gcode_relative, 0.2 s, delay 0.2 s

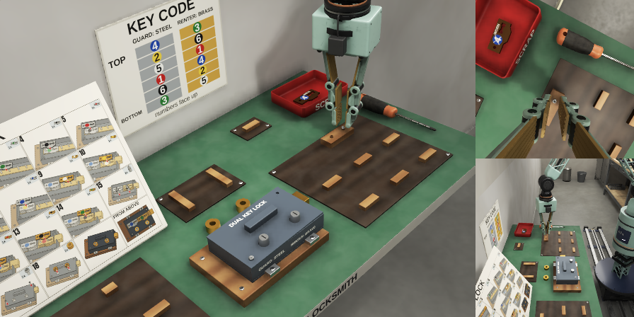R 737 -213 58, 0 0 -100, -97 22 0, 18. Base. Camera 619 887 750, 26 -77 -59, -96 -26 -8

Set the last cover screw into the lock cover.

G91 G1 X-0.1 Y0.1 Z-2.7 A0.0 B0.0 C-4.5 S17.6
